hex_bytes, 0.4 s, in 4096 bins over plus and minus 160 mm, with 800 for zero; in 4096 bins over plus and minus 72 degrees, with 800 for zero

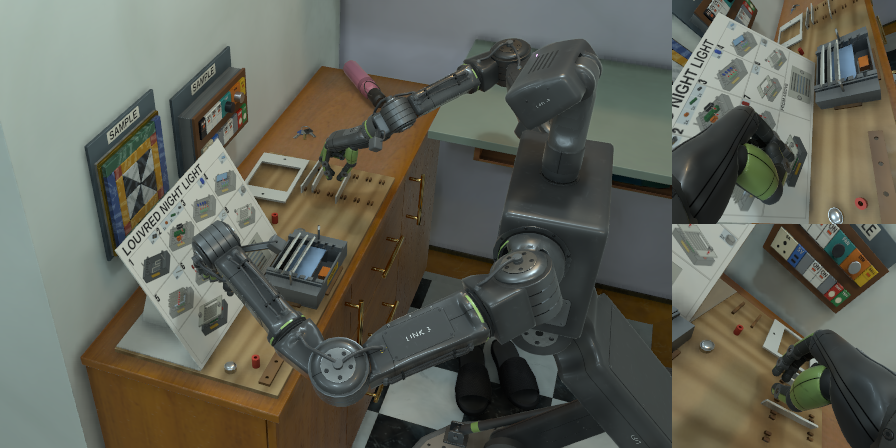R 15 1066 1593, -16 99 4, -94 -17 30, 7, tips 15 36 124, 24 58 126, 6 57 125, -10 40 65, -21 39 59. L -186 1037 1154, 0 100 0, 18 0 -98, 0, tips 21 -44 80, 18 -46 124, 6 -44 74, -10 -40 66, -23 -39 60. Base. Camera 1181, 1 61 80, 100 -2 0

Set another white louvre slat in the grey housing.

49A7F39D98CB7F57E9ED68008008008008008008008008008008008008008008008017FB800800800800FFF800800800800800800800800800800800800800800800800800800
